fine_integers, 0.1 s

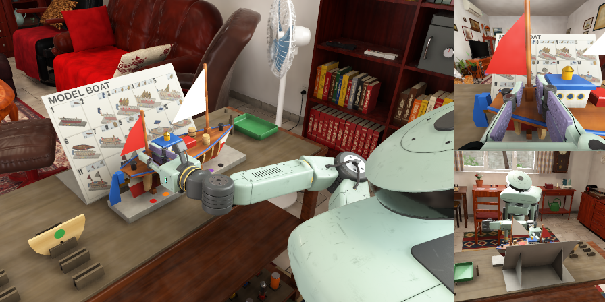R 729 268 152, 91 41 -4, 41 -91 0, 23. Base. Camera -100 396 653, 80 -33 -51, -37 -93 2
72884,26818,15154,-20271,-4381,-19558,2327,0,0,0

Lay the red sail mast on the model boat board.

72840,26827,15127,-20261,-4386,-19546,1189,1,-19,0
